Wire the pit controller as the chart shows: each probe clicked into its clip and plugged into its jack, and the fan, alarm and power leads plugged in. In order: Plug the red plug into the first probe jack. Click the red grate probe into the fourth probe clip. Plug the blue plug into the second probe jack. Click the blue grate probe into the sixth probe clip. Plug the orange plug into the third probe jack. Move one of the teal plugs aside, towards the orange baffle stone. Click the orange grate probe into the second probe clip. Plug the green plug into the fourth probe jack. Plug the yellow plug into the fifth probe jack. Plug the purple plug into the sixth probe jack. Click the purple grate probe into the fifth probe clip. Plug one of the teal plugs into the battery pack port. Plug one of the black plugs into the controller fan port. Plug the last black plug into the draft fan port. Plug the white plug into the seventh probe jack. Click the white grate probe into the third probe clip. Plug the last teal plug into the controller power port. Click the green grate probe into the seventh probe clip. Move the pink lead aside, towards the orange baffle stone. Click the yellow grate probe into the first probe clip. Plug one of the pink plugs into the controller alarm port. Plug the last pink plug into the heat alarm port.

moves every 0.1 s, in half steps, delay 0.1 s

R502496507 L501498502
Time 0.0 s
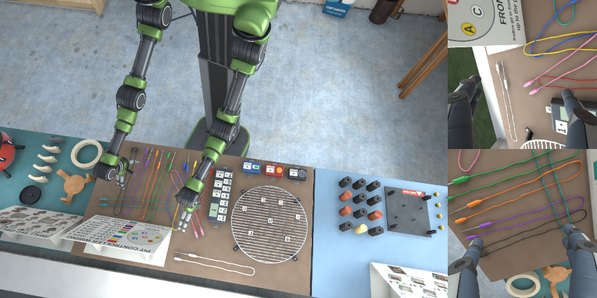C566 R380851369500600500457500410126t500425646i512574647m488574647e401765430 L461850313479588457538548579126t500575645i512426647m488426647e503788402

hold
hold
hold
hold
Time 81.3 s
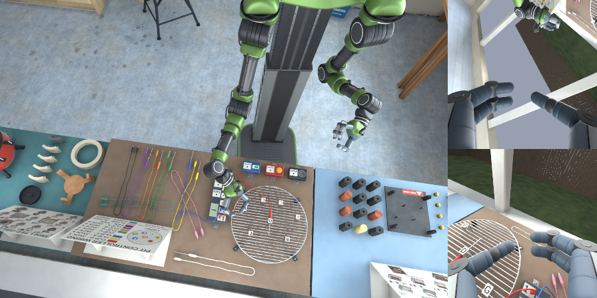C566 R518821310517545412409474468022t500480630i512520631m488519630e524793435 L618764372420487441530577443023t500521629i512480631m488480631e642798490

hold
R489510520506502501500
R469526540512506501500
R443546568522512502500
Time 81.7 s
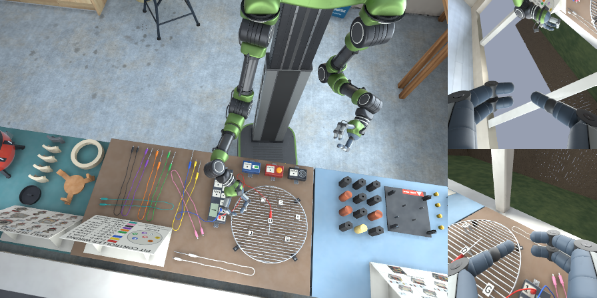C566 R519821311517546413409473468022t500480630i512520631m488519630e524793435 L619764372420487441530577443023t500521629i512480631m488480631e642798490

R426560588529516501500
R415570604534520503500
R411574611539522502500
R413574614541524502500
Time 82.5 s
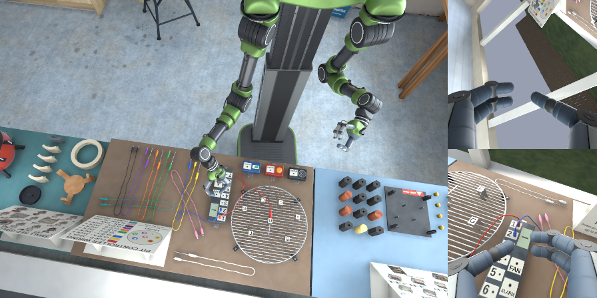C566 R493842342500574433404482480022t500480630i512520631m488519630e523797448 L619764372420487441530577443023t500521629i512480631m488480631e642798490

R412572616547530495500
R412572616547532495500
R412570618547532494500
R412570618549532494500
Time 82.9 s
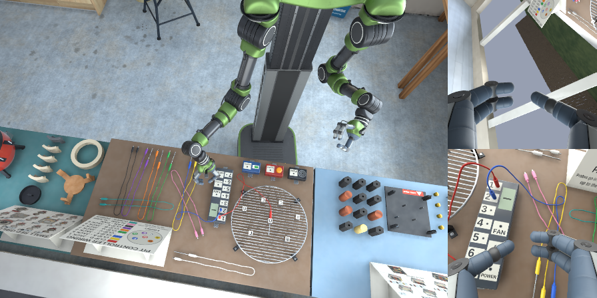C566 R478855360493589454401488492022t500480630i512520631m488519630e520797450 L619764372420487441530577443023t500521629i512480631m488480631e642798490

R412568618550534492500
R416564617550534492500
R420558612546532491500
R437546593539526493500
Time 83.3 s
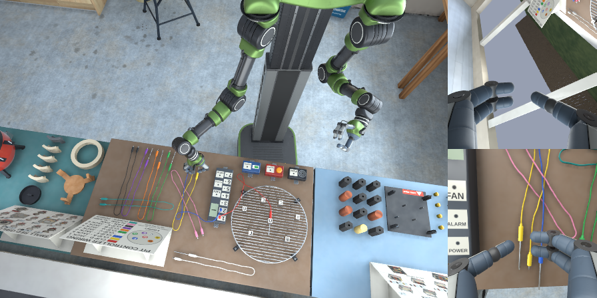C566 R465865377491597478401492506022t500480630i512520631m488519630e514796448 L619764372420487441530577443023t500521629i512480631m488480631e642798490

R455532569528520495500
R475518541517512498500
hold
hold
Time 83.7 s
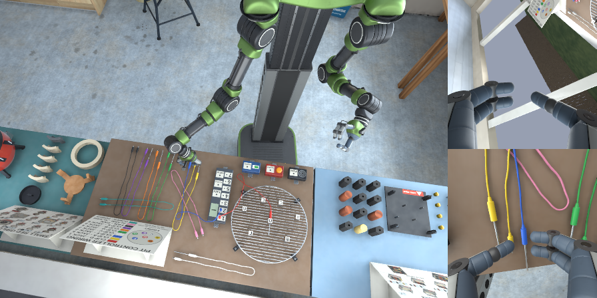C566 R455873391493600499402494518022t500480630i512520631m488519630e507793446 L619764372420487441530577443023t500521629i512480631m488480631e642798490

hold
hold
hold
R502504500
R500512500500498500500
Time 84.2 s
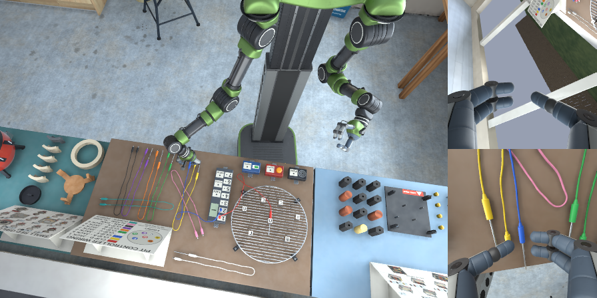C566 R454874393493600501402493520022t500480630i512520631m488519630e506793446 L619764372420487441530577443023t500521629i512480631m488480631e642798490

R500524498
R499534496
R499540496500498500500
R500540498
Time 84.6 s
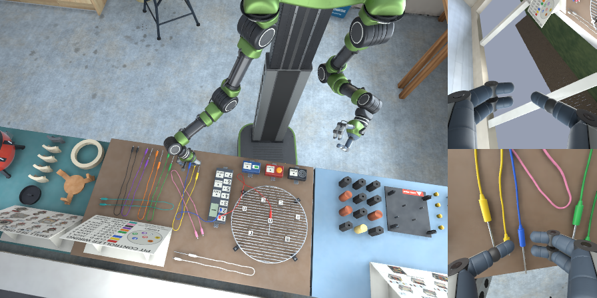C566 R453877392493600501402493519022t500480630i512520631m488519630e505792445 L619764372420487441530577443023t500521629i512480631m488480631e642798490

R502536500
R501530502
R503526503
R503520503
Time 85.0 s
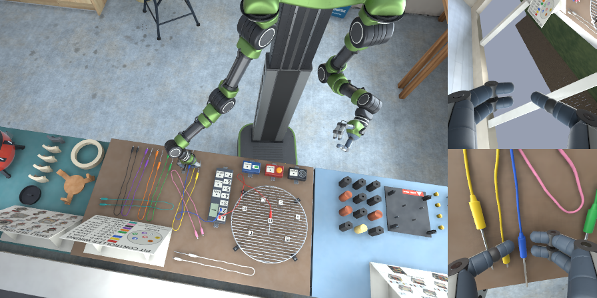C566 R453883392493600502402493518022t500480630i512520631m488519630e501790442 L619764372420487441530577443023t500521629i512480631m488480631e642798490

hold
Rt500499501
Rt500498502
hold
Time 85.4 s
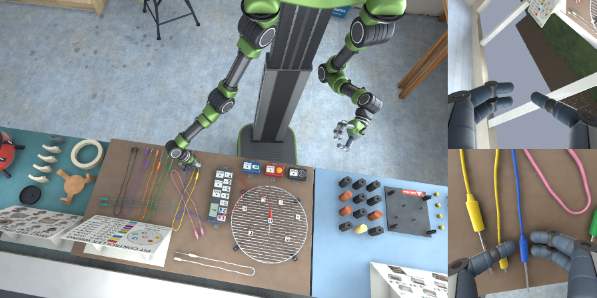C566 R454885392493600501402493518021t500482628i512520631m488519630e500789441 L619764372420487441530577443023t500521629i512480631m488480631e642798490

R499508504t500497503
hold
Rt500496504
hold
R501510504t500502502i500495500m500495500
R501512504t500503502
